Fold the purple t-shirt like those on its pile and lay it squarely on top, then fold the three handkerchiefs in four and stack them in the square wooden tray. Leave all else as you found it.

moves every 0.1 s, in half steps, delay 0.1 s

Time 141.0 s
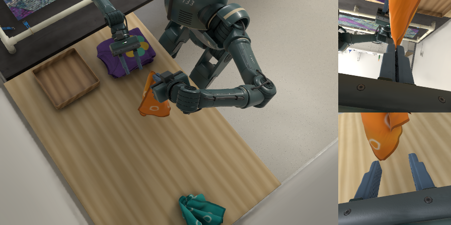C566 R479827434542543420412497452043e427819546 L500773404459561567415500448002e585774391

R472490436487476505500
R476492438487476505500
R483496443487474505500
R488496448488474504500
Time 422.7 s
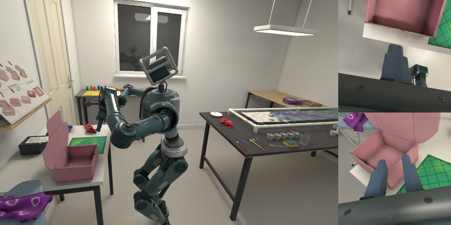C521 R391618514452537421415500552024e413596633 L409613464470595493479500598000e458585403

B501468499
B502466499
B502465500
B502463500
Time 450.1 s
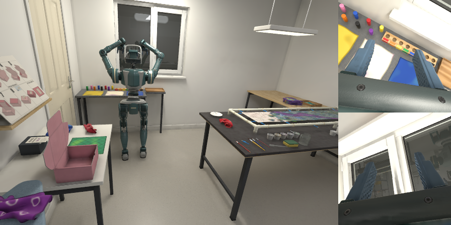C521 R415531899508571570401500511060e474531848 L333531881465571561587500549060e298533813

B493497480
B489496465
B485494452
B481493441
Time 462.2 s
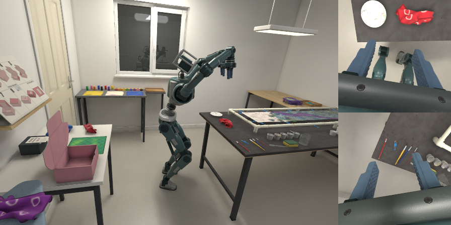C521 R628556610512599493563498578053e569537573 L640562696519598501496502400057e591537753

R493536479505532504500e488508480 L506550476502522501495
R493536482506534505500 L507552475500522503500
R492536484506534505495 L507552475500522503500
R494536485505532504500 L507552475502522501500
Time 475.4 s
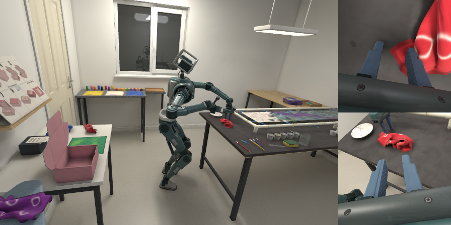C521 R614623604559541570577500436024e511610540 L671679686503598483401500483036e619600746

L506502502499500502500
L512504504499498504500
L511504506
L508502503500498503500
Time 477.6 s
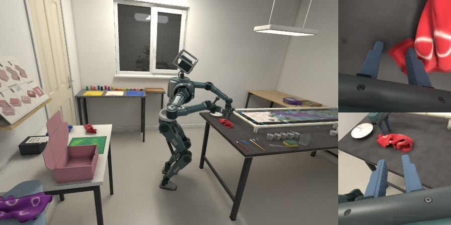C521 R614623604559541570577500436024e511610540 L668680686501598483402498482036e619599747

hold
L499506502500500500493
hold
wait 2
L500506503500500500494
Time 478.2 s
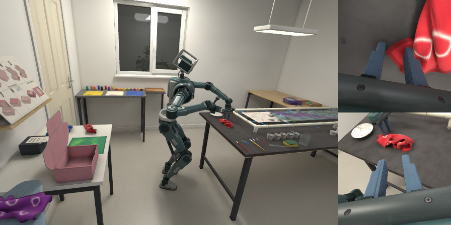C521 R614623604559541570577500436024e511610540 L668680686501598482402498482029e619599747

hold
hold
hold
L500506503500500500492
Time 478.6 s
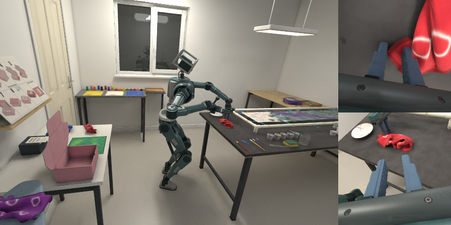C521 R614623604559541570577500436024e511610540 L668680686501598482402497482023e619600747

hold
hold
hold
L499506502503500500495
hold
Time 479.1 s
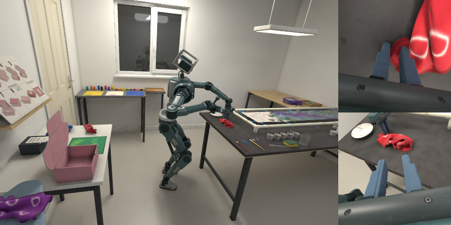C521 R614623604559541570577500436024e511610540 L668680686501598482402497482015e619600748

hold
L500506500500500500500
L500506500500500500497
hold
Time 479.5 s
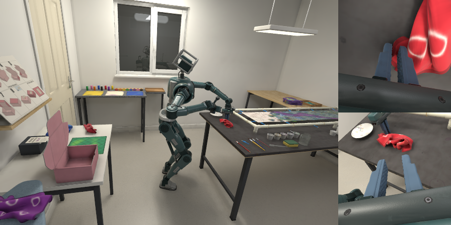C521 R614623604559541570577500436024e511610540 L668680686501598483402497482007e619599747

L500506503500500500497
L500504503
hold
L500502500
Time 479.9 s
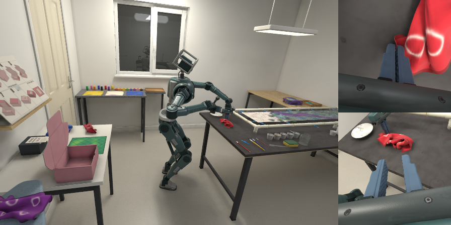C521 R614623604559541570577500436024e511610540 L668680686501598482402497482002e619599747

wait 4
L498482496
L497462490
L497448488
L496448489
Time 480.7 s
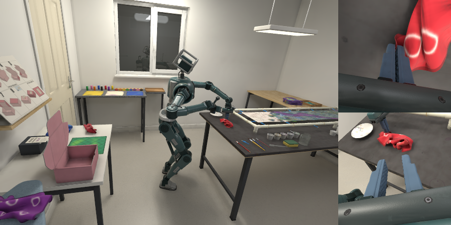C521 R614623604559541570577500436024e511610540 L667675685501598483402498482002e619596748

L496446489e499466502
L493446489
L493444489
L492442491
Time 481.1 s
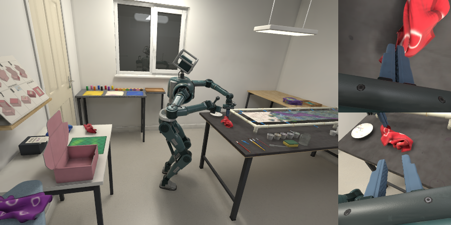C521 R614623604559541570577500436024e511610540 L666663683501598483402498482002e619590749

L492442491
L490440490
L489436491497496500500e493466509
L488432493494494498500e490460513
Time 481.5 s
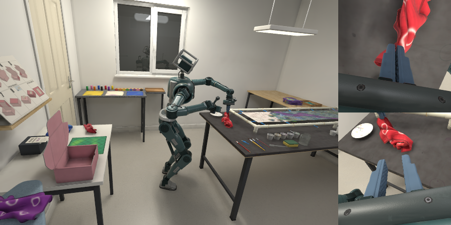C521 R614623604559541570577500436024e511610540 L664652681501598483402498482002e618585749

L486428495494494498500
L485426493494494498500
L483422492494492498500
L482420494494492498500
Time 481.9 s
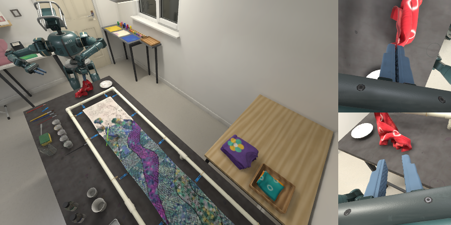C549 R203704541590541486484500401024e096691597 L292715539483598485430499571002e332656617

L485420512495492504500e501460519
L485422512495494504500
L485424510494494502500
L485426512495492504500
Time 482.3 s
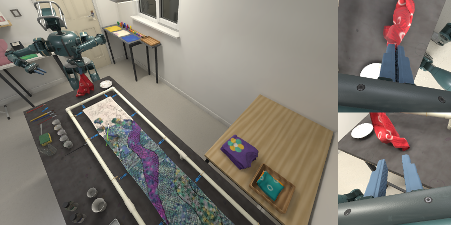C549 R203704541590540486484500401024e096691597 L289698542482596481426499568002e332649621

L485430512495492504500
L487436511495494504500e498470516
L489440511495492504500
L492444514496490501500
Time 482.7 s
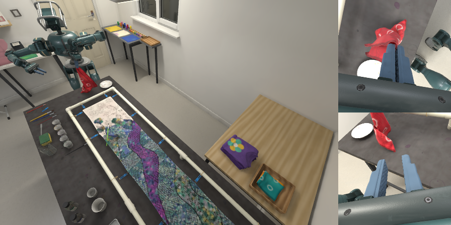C549 R203704541590541486484500401024e096690597 L286684545480595476423500563002e332643624

L496448517496490501500
L501448519497490503500
L504448522495490504500
L506450526497490503500e503478529
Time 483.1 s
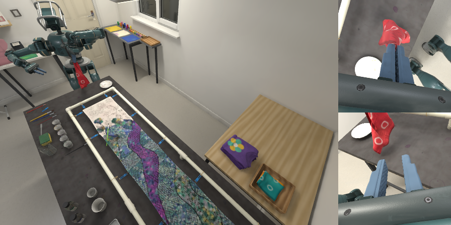C549 R203704541590541486484500401024e096691597 L286672548481594472418500557002e332639629

L506452528496490501500
L509454529496490501500
L512456530497490503500
L515458533497490503500
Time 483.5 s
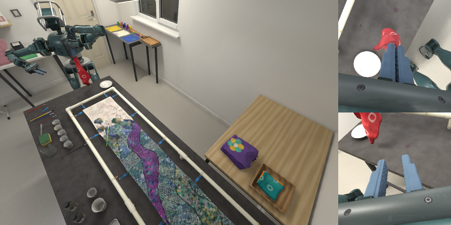C549 R203704541590541486484500401024e096691597 L287662554481593468414501551002e333635635

L518462534496490501500
L518462534496490501500
L518464536495490504500
L519470533497490503500e509494539
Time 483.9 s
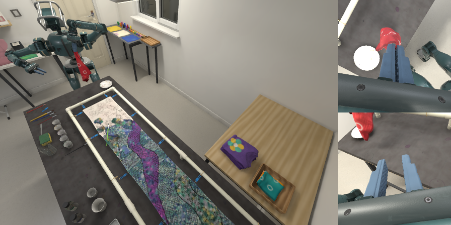C549 R203704541590541486484500401024e096691597 L290655561482592464411501545002e335634641

L512482521
L503494507500498500500
hold
hold
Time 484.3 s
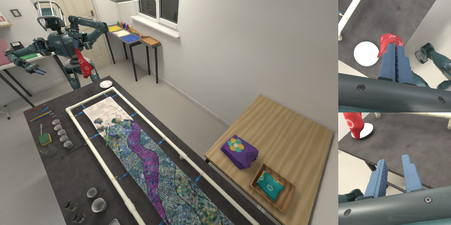C549 R203704541590541486484500401024e096691597 L293650565483591462409500541002e336633646

hold
hold
hold
hold
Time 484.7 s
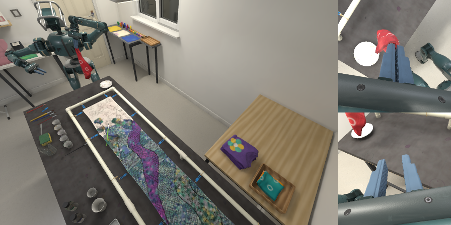C549 R203704541590541486484500401024e096691597 L293650565483591462409500541002e336633646

hold
hold
hold
hold
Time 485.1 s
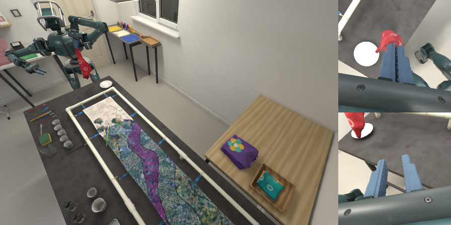C549 R203704541590541486484500401024e096691597 L293650565483591462409500541002e336633646

hold
hold
hold
hold
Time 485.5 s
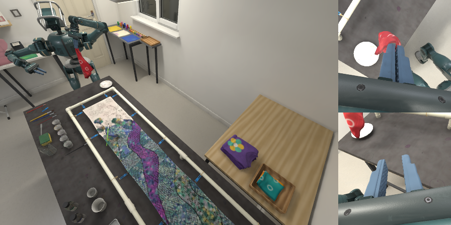C549 R203704541590541486484500401024e096691597 L293650565483591462409500541002e336633646

hold
hold
hold
hold
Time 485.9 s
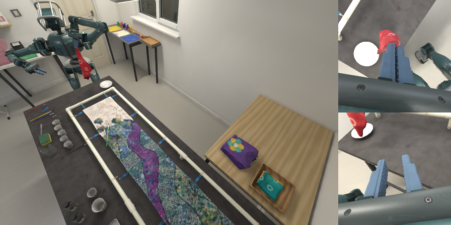C549 R203704541590541486484500401024e096691597 L293650565483591462409500541002e336633646

hold
hold
hold
hold
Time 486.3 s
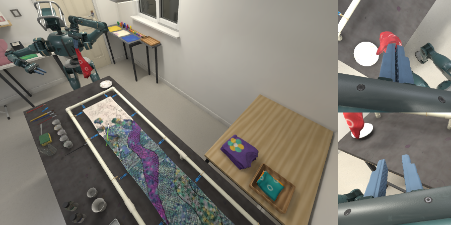C549 R203704541590541486484500401024e096691597 L293650565483591462409500541002e336633646

hold
hold
hold
hold
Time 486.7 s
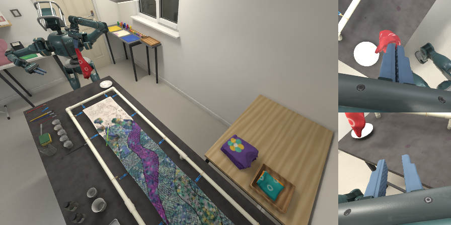C549 R203704541590541486484500401024e096691597 L293650565483591462409500541002e336633646

hold
hold
hold
hold
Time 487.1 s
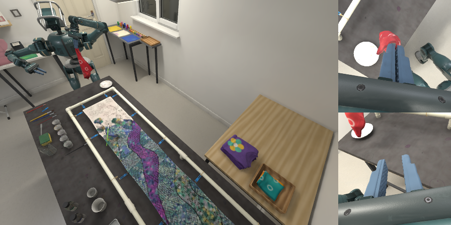C549 R203704541590541486484500401024e096691597 L293650565483591462409500541002e336633646

hold
hold
hold
hold
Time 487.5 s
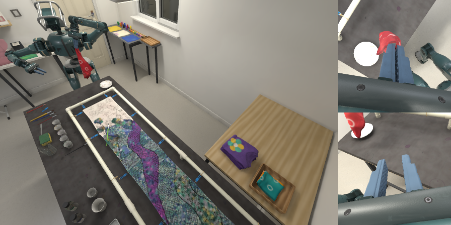C549 R203704541590541486484500401024e096691597 L293650565483591462409500541002e336633646

hold
hold
B499501500
B499504501
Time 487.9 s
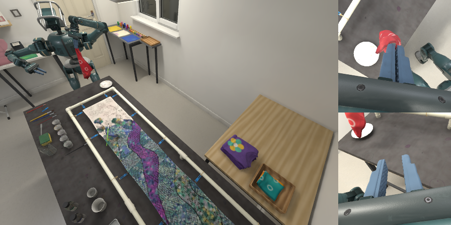C549 R203704541590541486484500401024e096691597 L293650565483591462409500541002e336633646

B498507503
B497511504
B496515505
B496518506
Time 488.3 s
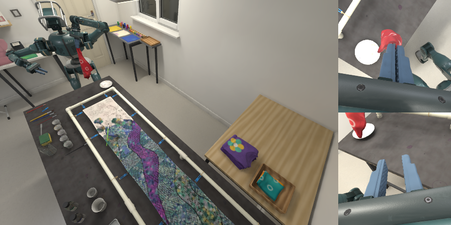C549 R207704544590540486485500401024e100691599 L296650568483591462409500540002e339633650

B495521507
L502500499 B494524508
B493527509
B492530511
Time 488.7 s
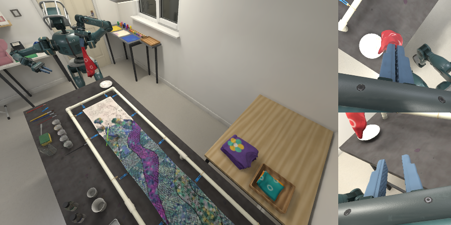C549 R216704550591540488487500401024e109691603 L305650576484591461408500538002e347633660

B491533511
B491534512
B491535512
B490537513
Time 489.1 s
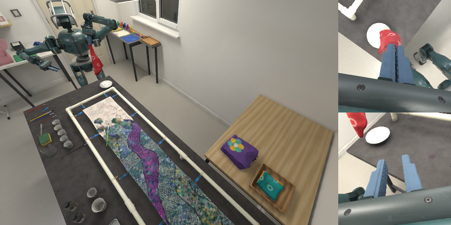C549 R229704558591541491490500400024e119691607 L317650588485591461407500536002e355633671

B490538513
B490539513
B490540514
B489540514
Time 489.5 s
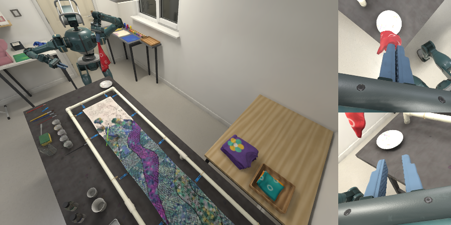C549 R247704571591541495495500400024e137691617 L334650605487591460405500531002e370633691

B489538513
B490537513
B491536513
B491535512
